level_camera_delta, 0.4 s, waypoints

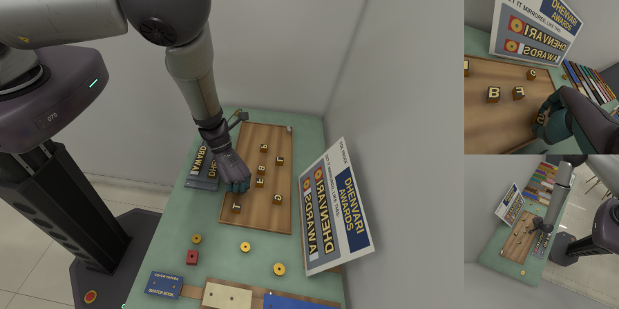R 23 581 410, 0 100 0, 62 0 -78, 12, tips 15 28 124, 15 65 126, 7 43 74, -10 41 66, -22 39 60. Base. Camera 610, 1 73 68, 100 -1 0

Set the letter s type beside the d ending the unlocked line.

R500494500500500500488t501507498i501493498m500500497r500500497l501500497 B500500500
